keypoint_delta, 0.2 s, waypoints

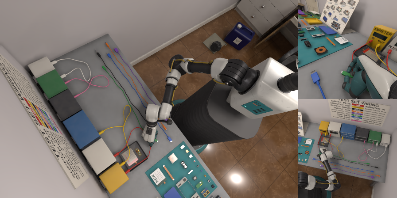R 245 1122 99, 38 91 -17, -41 0 -91, 2, tips 18 34 106, 19 58 107, 6 44 67, -10 40 60, -21 39 54. Base. Camera 1118, 18 94 30, 98 -18 0

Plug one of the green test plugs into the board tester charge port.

R512493516494500482492501493t502516491i503485490m500500497r500501497l500501498 B500500500
